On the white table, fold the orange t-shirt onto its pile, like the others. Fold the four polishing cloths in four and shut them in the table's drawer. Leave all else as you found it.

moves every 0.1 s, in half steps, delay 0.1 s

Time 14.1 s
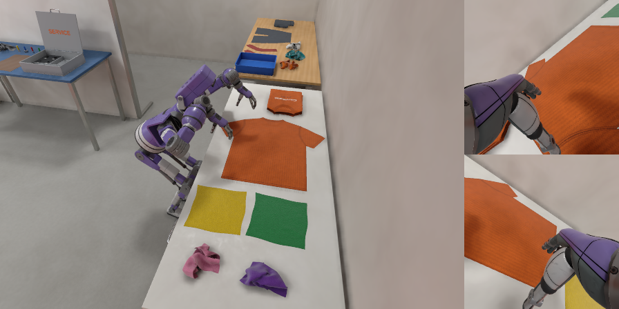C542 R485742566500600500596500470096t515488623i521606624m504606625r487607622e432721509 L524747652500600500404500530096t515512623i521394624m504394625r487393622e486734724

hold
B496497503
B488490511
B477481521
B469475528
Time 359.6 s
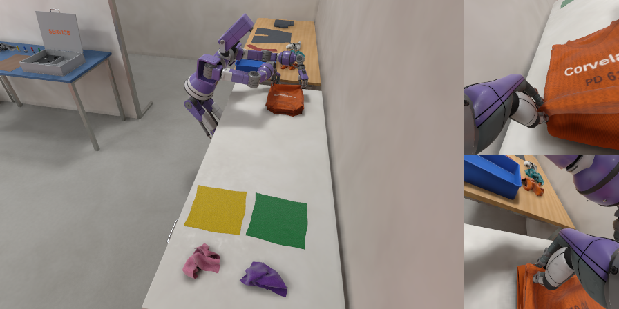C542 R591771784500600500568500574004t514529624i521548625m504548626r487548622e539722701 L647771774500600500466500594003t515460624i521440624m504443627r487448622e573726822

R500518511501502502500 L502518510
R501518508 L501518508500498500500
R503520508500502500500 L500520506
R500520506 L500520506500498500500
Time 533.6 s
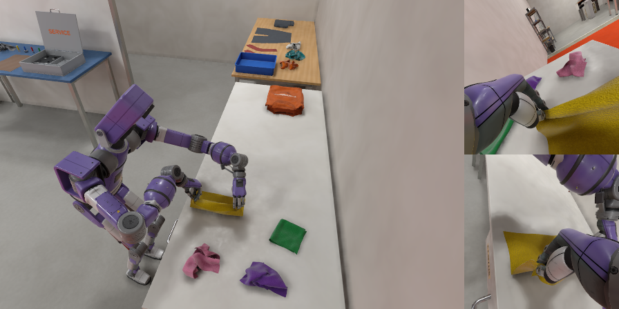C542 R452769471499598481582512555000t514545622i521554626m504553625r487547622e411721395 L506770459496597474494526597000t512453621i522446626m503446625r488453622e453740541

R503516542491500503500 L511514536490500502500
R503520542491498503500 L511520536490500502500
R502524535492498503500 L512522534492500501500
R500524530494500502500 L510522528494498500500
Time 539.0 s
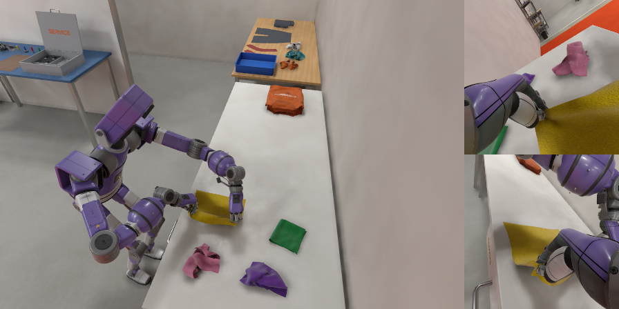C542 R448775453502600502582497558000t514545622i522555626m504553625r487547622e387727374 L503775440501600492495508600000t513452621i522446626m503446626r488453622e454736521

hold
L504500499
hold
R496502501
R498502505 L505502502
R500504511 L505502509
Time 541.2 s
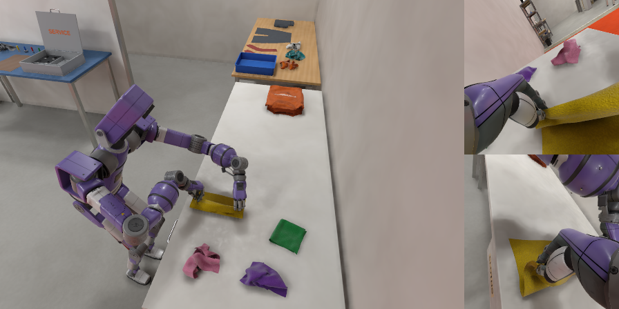C542 R454780477500600492582504557000t514545622i522554626m504553625r487547622e409732396 L507781462499599483495517598000t513452621i522446626m503446626r488453622e452741539

R500528517 L505524513
R499526515 L503524509
R500522511 L504520505
R498518507 L503514503
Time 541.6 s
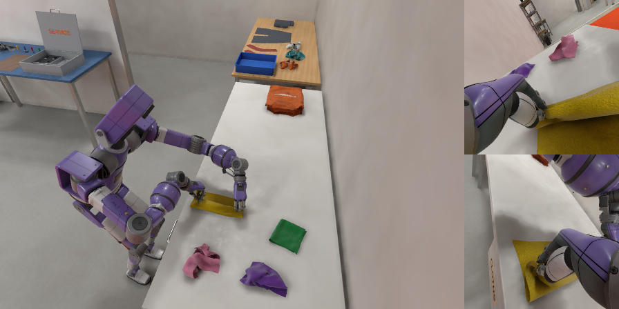C542 R455785480501600492582504557000t514545622i522554626m504553625r487547622e410735399 L508785464499599483494516598000t513452621i522446626m503446626r488453622e451743540

R497512503 L503506501
hold
hold
hold
R497502499504498499500t504523488i498480491m501492496r500503500 L503502497504498500500t506479489i498519491m501508495r500497501
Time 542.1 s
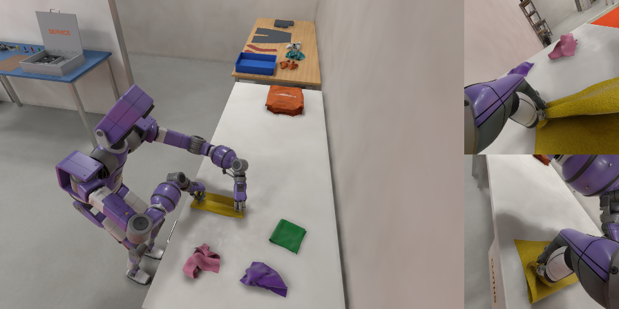C542 R455786481501600492582504557000t514545622i522555626m504553625r487547622e410735399 L508786465499599483495516598000t513452621i522446626m503446626r488453622e451744540

R497502497508496497500t502503497i499498497m500505499r499511501 L502502495511498500500t504499498i499502497m501495498r499488501
R497502497508494497500t501477503i500516500m500515500r498527501 L500500494515500499500t503525504i500486500m501481500r498470502
R497504497508494497500t501468503i501523499m500520500r499529500 L500500494515500499500t504534504i501481500m501477500r499469501
R499504496509496497500t501465502i500524499m501519500r501521499 L500502494515500499500t503536503i500478499m501479500r501480499
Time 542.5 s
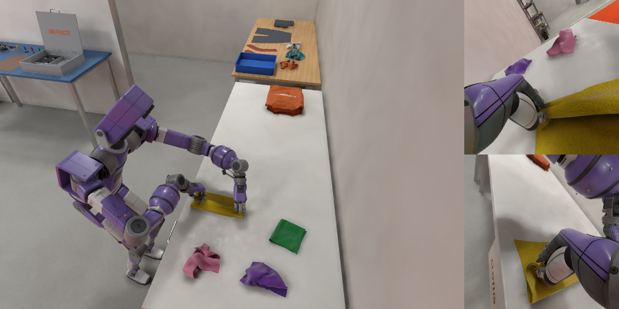C542 R455786480503600497580499560022t515530624i521567626m504566625r486570623e408736396 L508786464499600492494508600022t515470624i521435626m504430625r486427624e453741537

R500502494509496497500t500483500i500519498m501520499 L498502494515500499500t500518500i500485499m500490500
R500500494507496495500t500495500i500506500m500509500r501504499 L498500494515500501500t500505500i500493500r501499498
R500500496507496495500t500502500i500499500m500503500 L499500496515500501500
R499502496509494497500t500502500i500496501m500497501 L499500496515500499500
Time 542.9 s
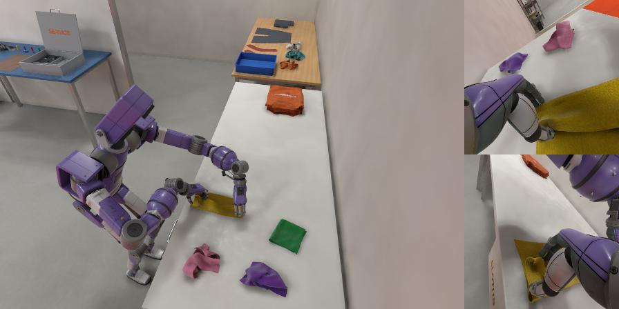C542 R455787480506600503579493562054t515513624i521582625m504582625r487580621e404738393 L508786464499600503494497600052t515487624i521420626m504420625r487420622e454739534

R499502496508496497500 L499502496515500499500t500499500
R501500497506498498500m500499500
hold
hold
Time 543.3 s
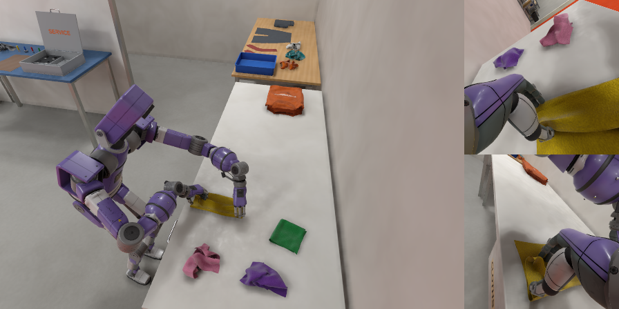C542 R455787479508599507577489563051t515514624i521580626m504579625r487580621e402738391 L507787463499600510494490599051t515486624i521420626m504420625r487420621e455737531

hold
hold
R502500499499500498500 L500500500502502499500
R504500499
R506500500501498497500 L500498500504502500500
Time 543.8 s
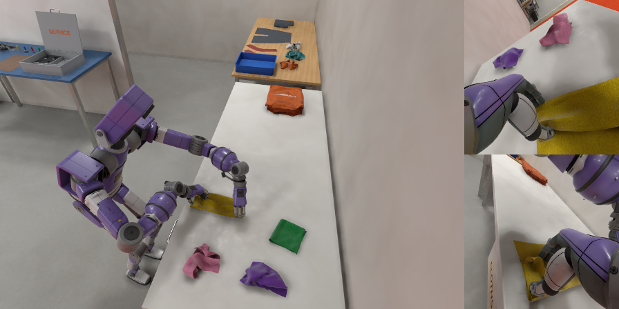C542 R455787479508599507577489563051t515514624i521580626m504580625r487580621e402739391 L508787464500599510495490599051t515486624i521420626m504420625r487420621e455737531

R510500498503498497500 L498498501506504500500
R513498500504498494500 L499498503506506500500
R513498501504498494500 L500498504506506500500
R510500505504498494500 L502498506509504501500
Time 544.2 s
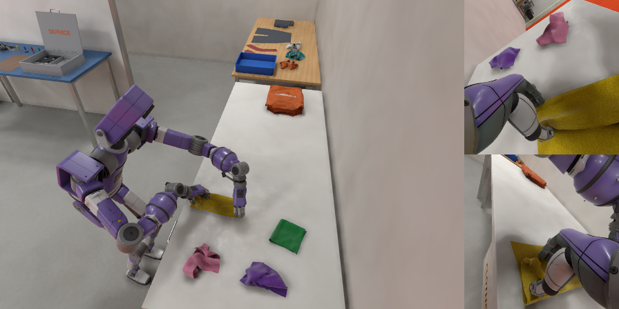C542 R458786479512599510575485564051t515514624i521580626m504580625r487580621e402739391 L507786464500599515498485599051t515486624i521420626m504420625r487420621e455736529

R508500505504498494500 L503500508509504501500
R507500506504498494500 L501500508508504499500
R505498507505498496500 L502500510506504500500
R503498509 L503498514
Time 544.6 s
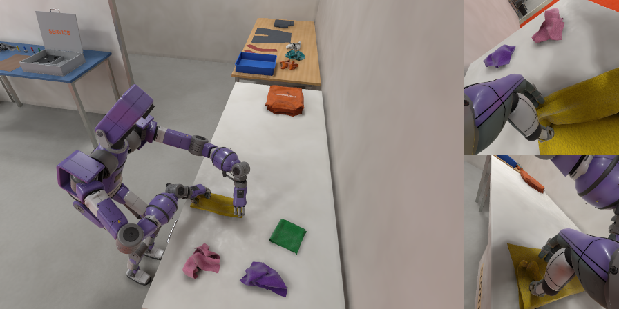C542 R459786481515598513574480564051t515514624i521580626m504580625r487580621e401740391 L508786466501598521501479598051t515486624i521420626m504420625r487420621e456734528

R503500514 L504500516
R502500518 L503500520
R503500520 L505500524
R505500524499500498500 L506500528
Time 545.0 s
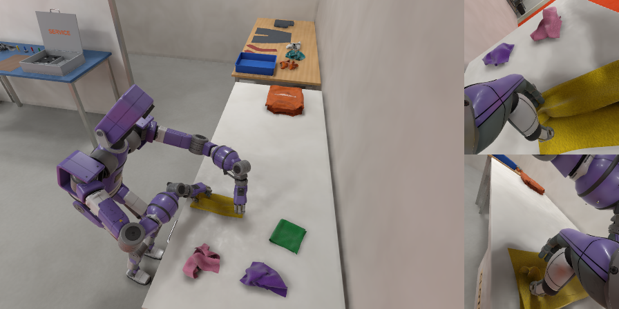C542 R460786484515598514574480564051t515514624i521580626m504580625r487580621e403741394 L509786470500598521501479598051t515486624i521420626m504420625r487420621e456734530

R505500524 L505500530e501494525
R505500524 L504500528
R504500522 L505500526
R502500518 L503502520
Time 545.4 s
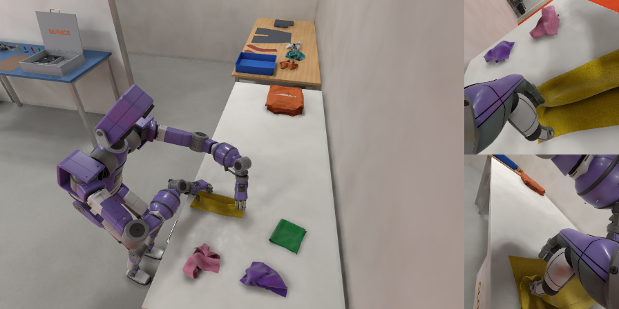C542 R461786489516598513574479565051t515514624i521580626m504580625r487580621e406742398 L510786476500598521501479598051t515486624i521420626m504420625r487420621e456734535

R502500512 L504500516
hold
R501500502
L500500500
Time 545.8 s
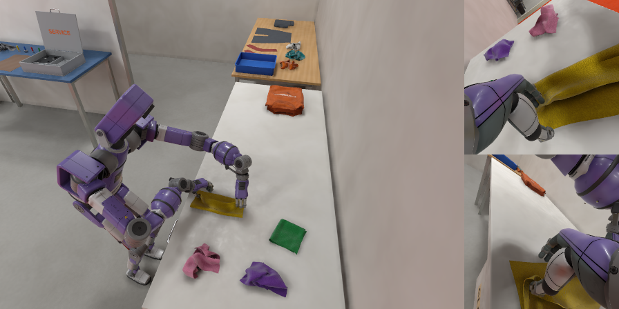C542 R462786491516598513574479564051t515514624i521580626m504580625r487580621e407742399 L510786478500598521501479598051t515486624i521420626m504420625r487420621e456734536

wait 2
R499500503 L501500504
R500500506 L503500508
R500502513 L503500514
R502502516 L505500519
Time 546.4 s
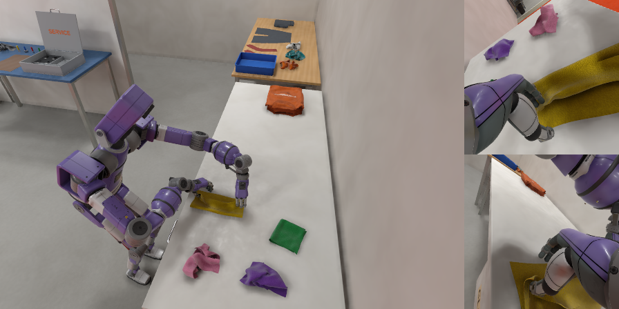C542 R462786492516598513574479564051t515514624i521580626m504580625r487580621e407743400 L510786480500598521501479598051t515486624i521420626m504420625r487420621e455734537

R501502521501500502500 L506502523
R500500523 L506502523
R501500525 L507500525500502500500
R501500525 L508500527
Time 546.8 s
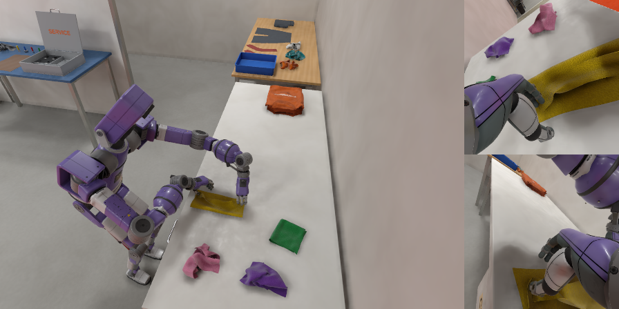C542 R462786497515598514574480564051t515514624i521580626m504580625r487580621e409744404 L512786485500598521502479598051t515486624i521420626m504420625r487420621e455734540

R501502525 L510500526
R499502526 L509502524
R498500522 L508502521
R499500520 L505502519
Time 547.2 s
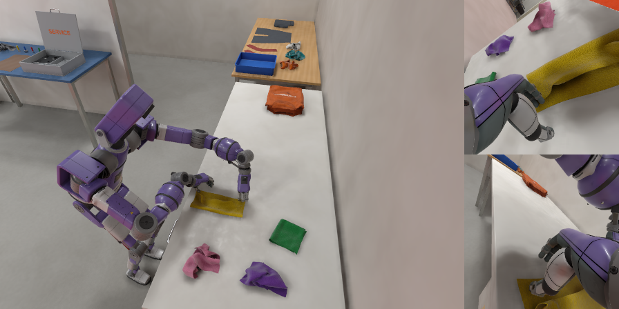C542 R462787502515598513574480564051t515514624i521580626m504580625r487580621e411745409 L514786490501598521502479598051t515486624i521420626m504420625r487420621e455733541

R499500515 L504500516
R500500511 L504500511
R500500506
hold
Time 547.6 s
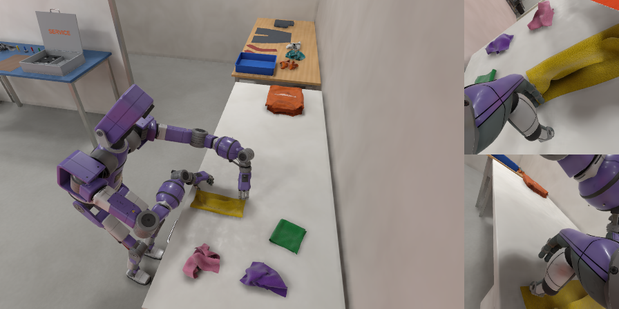C542 R462787505515598513574480564051t515514624i521580626m504580625r487580621e412745411 L514787493500598521502479598051t515486624i521420626m504420625r487420621e455733542

hold
hold
R497494499498500501500t500505500i500495500m500495500r500495500 L500492500497498499500t500495500i500505500m500505500r500505500
R497486499497502503500 L500484500494498500500
R497474499494504507500t500501500i500499500m500499500 L502476499492496501500t500499500i500501500m500501500
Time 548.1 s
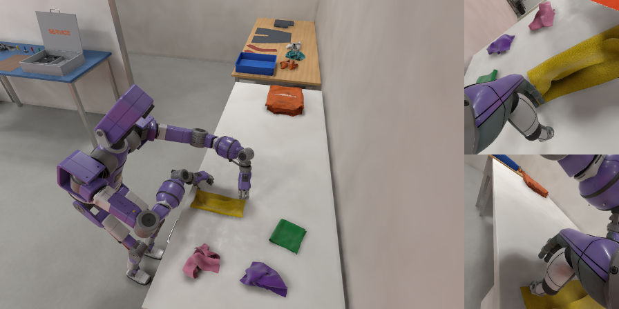C542 R461785505514598512574481564044t515517624i521576626m504576625r487577621e412744411 L514785492500598519501481598044t515483624i521424626m504424625r487424621e455733544

R497470497493504509500t500508499i500495499m500498500 L501474497489494500500t500491499i500506499m500502500
R495474493493504509500t500501500i500499500 L500474496487494499500t500499500i500501500
R495476487493502509500t500506500i500495500 L499478492487494500500t500494499i500505499
R492482477493502509500t500498500i500501500 L498484482489492500500t500502500i500499500
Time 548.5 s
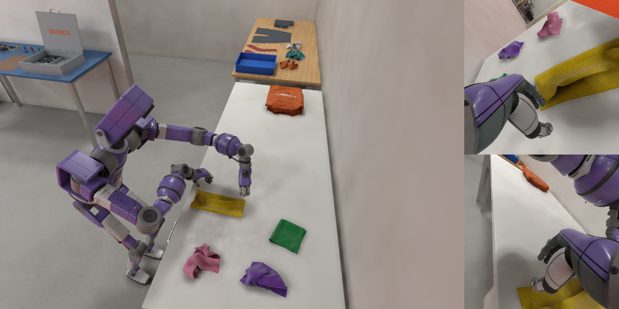C542 R460780503508599507577489563038t515521624i521574625m504574625r487575621e415738412 L515779491500599510497490599038t515479624i521427626m504425625r487425621e454733547

R489486466494500507500t500498500 L497486474491492499500t500502500
R485490454494500507500 L496490465491492499500
R483490449496500506500 L493492458492492501500
R484494446496500506500 L494494453492494501500
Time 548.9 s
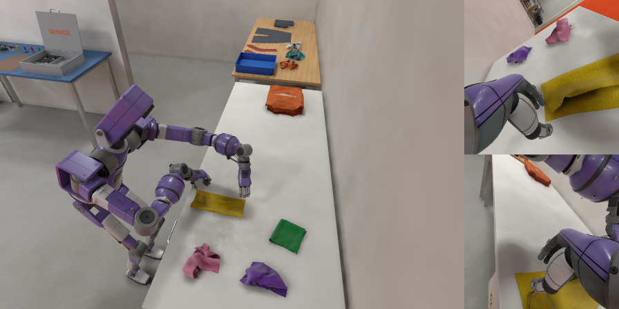C542 R457777494504600503578496563040t515519624i521574625m504574625r487575621e414735405 L514777484500600504491496599039t515480624i521426625m504426625r487425621e454734546

R486496450496500506500 L493496458494494500500e503500490
R489498457 L494498466496496500500
R493500469497500503500 L495498476497496499500
R496500484 L499498485497498499500
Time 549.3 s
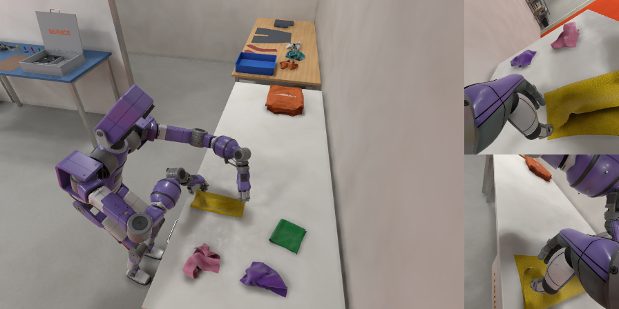C542 R454777485501600500578499563040t515519624i521574625m504574625r487575621e410733398 L512776476500600500487500599039t515480624i521426625m504426625r487425621e454734544

hold
R500500500
hold
Rt500497500i500503500m500504500r500503500
R504500499502500499500t500491500i500509500m500509500r500509500
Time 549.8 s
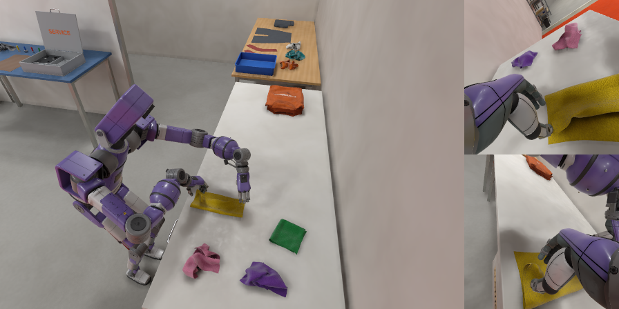C542 R454777484500600500578500563041t515519624i521575625m504575625r487576621e410733397 L512776475500600500487500599039t515480624i521426625m504426625r487425621e454735544

R507500495501498497500t500490500i500509500m500510500r500509500
R510500492503496497500
R513502489505496496500
R517502489505496496500
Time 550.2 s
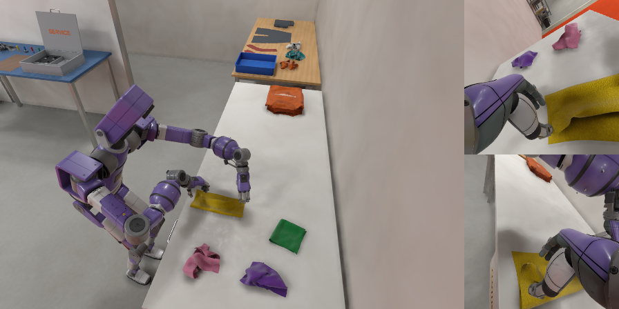C542 R456777483502600502576497565060t515510624i521584625m504584625r487584621e408733396 L512776475500600500487500599039t515480624i521426625m504426625r487425621e454735544

R517504489504496494500
R517504489506496493500
R517506489506494493500
R516506492504494494500
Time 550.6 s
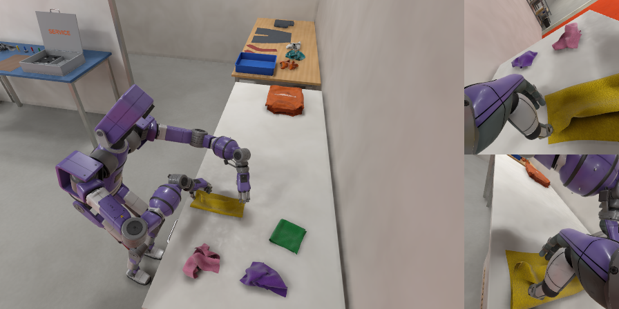C542 R460778480506600506574491567060t515509624i521584625m504585625r487585621e406734393 L512776475500600500487500599039t515480624i521426625m504426625r487425621e454735544

R515506494504494494500
R513508495506496493500
R512510493506496493500
R511510494506494493500
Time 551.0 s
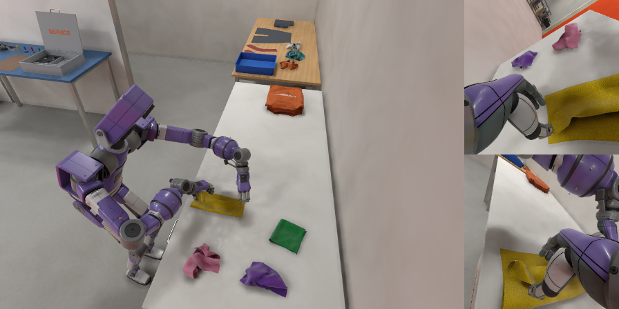C542 R463779479511599510571485569060t515509624i521584625m504585625r487585621e404736392 L512776475500600500487500599039t515480624i521426625m504426625r487425621e454735544

R511508496507494495500
R509510497505496496500
R508512497504496494500
R507518502
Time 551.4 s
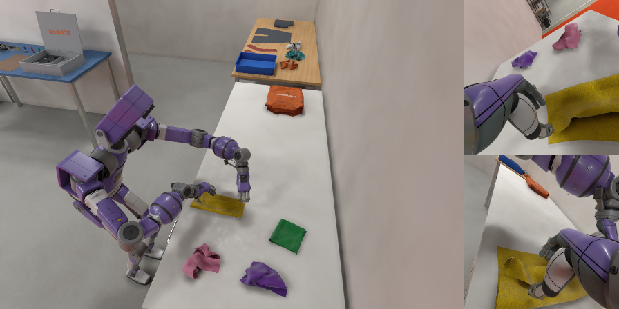C542 R465781479514598515567480571060t515509624i521584625m504585625r487585621e403737391 L512776475500600500487500599039t515480624i521426625m504426625r487425621e454735544

R507524506
R507522512
R508516516
R508508521
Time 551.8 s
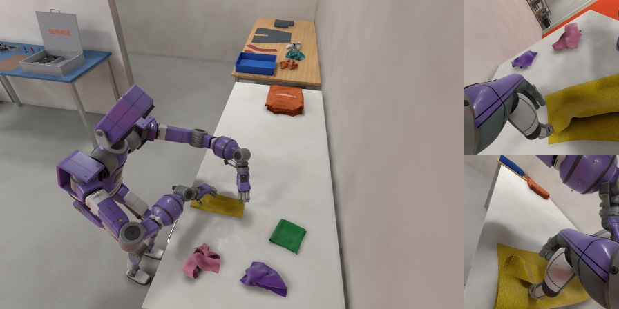C542 R467786481514598515567479571060t515509624i521584625m504585625r487585621e404740393 L512776475500600500487500599039t515480624i521426625m504426625r487425621e454735544

R509504524
R508502527
R508500527
R506500528
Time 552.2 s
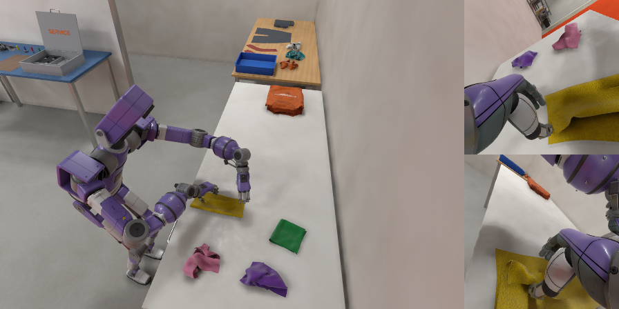C542 R469786487514598515567479572060t515509624i521584625m504585625r487585621e407741398 L512776475500600500487500599039t515480624i521426625m504426625r487425621e454735544

R508500527
R505500526
R505500519
R504500516
